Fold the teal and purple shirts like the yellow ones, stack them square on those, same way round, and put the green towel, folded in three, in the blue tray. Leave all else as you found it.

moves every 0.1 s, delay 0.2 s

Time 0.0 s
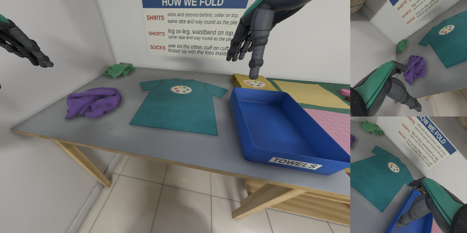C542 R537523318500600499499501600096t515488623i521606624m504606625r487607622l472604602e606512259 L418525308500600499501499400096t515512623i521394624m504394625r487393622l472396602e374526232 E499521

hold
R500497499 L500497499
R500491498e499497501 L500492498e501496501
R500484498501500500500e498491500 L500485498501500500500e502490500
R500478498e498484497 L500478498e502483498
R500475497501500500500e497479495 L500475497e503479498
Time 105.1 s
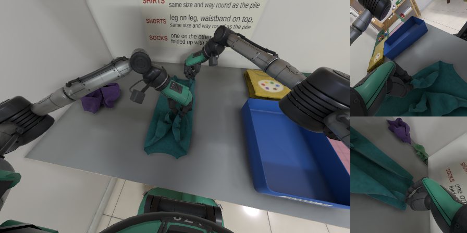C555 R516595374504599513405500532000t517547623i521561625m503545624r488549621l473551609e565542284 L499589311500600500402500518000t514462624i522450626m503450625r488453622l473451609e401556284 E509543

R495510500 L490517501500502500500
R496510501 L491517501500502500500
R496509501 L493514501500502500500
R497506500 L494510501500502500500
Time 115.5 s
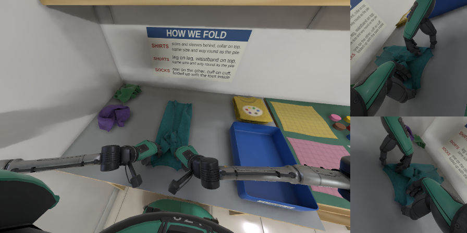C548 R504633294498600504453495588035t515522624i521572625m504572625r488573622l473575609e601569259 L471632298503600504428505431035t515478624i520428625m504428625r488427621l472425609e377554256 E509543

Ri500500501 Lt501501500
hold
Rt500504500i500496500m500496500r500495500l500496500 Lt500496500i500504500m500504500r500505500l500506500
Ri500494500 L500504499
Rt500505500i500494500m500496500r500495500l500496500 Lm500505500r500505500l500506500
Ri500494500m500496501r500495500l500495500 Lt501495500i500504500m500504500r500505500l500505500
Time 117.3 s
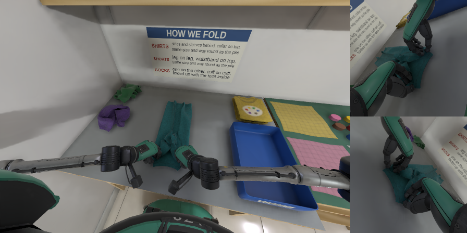C548 R503632294498600505453494588004t515539625i521560626m504557626r488553622l472554610e600569260 L472632298504600504427505431011t515464625i521436626m504440626r488447622l472447609e377554256 E509543

Rt500507499 Lt500493499m500500499
Rt500508497i499495499m500499500r500504499l501506499 Lt499493499
Rt502519491i499488496m501495498l500506500 Li500502499r500496500l500498500
Rt503530484i499482493m501491496l500505500 Lt501488495i500508498m500505499r500492500l500491500
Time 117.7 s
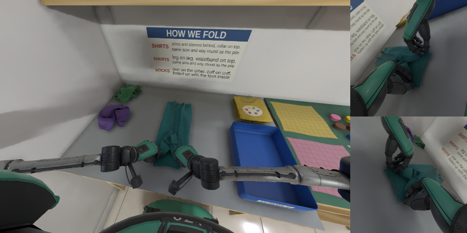C548 R503632294498600505453495588002t515543625i521561626m504558625r488548622l472549610e600569260 L472632298503600504427505431006t516458625i521435626m504440625r488453622l472451609e377554256 E509543

Rt504531483i499482492m501490496 Lt502477488i500514495m501508497l500492500
Rt503530484i499482493 Lt503470483i499518494m501510496
Lt503473485
hold
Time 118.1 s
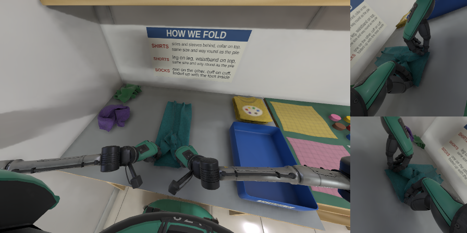C548 R503632294498600505453495588000t516545624i521559625m504558625r488552621l472554609e600569260 L472632298503600504427505431000t516453623i521438625m504440625r488446622l473443609e377554256 E509543

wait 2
R501500501 L498500502
R502496503e501493505 L498496504
R502489507499499499500 L499489508
R502482510499498499500 L501482510
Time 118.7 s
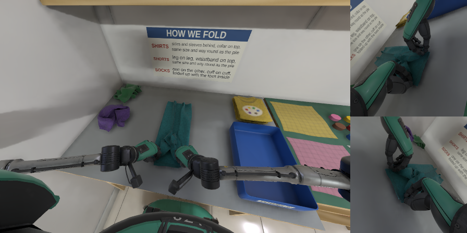C548 R504632294498600504453495588000t516545624i522558625m504558625r488553621l472554609e601568260 L471632298503600503428504431000t516453623i520438625m504441625r488445622l473443609e377553256 E509543

R502478511 L502478510
R503479511 L502479510
R502479511 L502479511
R502479511 L502480511
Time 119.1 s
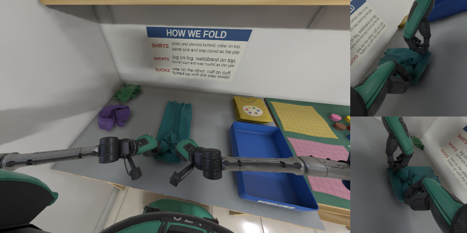C548 R505624298499600503451497587000t517545624i522558625m504558626r488553621l472554609e602563262 L472624302502600503428504431000t516453623i520438625m504441625r488445622l473443609e377551257 E509543

R502479511 L502480511
R502480511 L502479512
R502480512 L502479511
R502481511e502486505 L502480511499500500500
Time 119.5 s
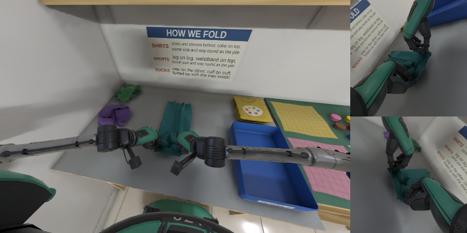C548 R506616302499600503451497587000t517545624i522558625m504558626r488553621l472554609e603559264 L473616307502600503428504431000t516453623i520438625m504441625r488445622l473443609e377549259 E509543

R502484509 L502484509
R501488507 L501488507
R501494504 L500494503
R500497501
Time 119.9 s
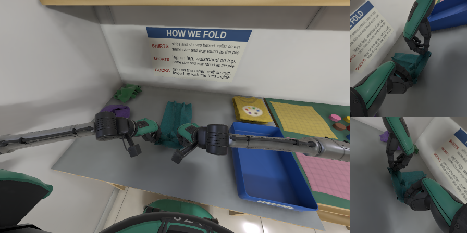C548 R506610306499600503451497587000t517545624i522558625m504558626r488553621l472554609e603554265 L474609310502600502428503431000t516453623i520438625m504441625r488445622l473443609e377548261 E509543

hold
hold
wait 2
R501495505 L501495505
R502490510 L502490510
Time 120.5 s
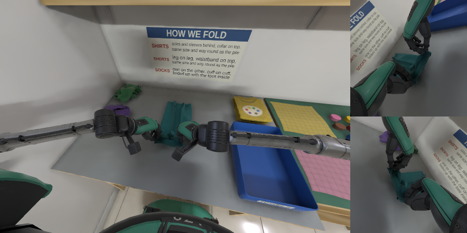C548 R506609307499600503451497587000t517545624i522558625m504558626r488553621l472554609e603554266 L473609311502600502428503431000t516453623i520438625m504441625r488445622l473443609e377548261 E509543

R503482517 L503482517
R504478521 L504478522
R504475525 L504475525
R504476525 L504476525
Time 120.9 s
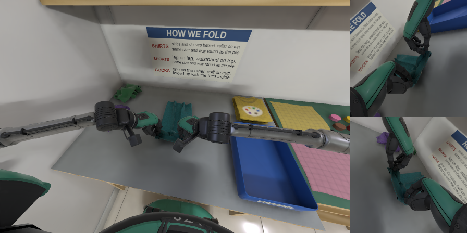C548 R507603313499600503451497587000t517545624i522558625m504558626r488553621l472554609e603551267 L474603317502600502428503431000t516453623i520438625m504441625r488445622l473443609e379549264 E509543

R504479526 L504479525e509501517
R505483526e498488506 L505483527
R505487528 L505487529501500500500
R505489530501500501500 L505489530
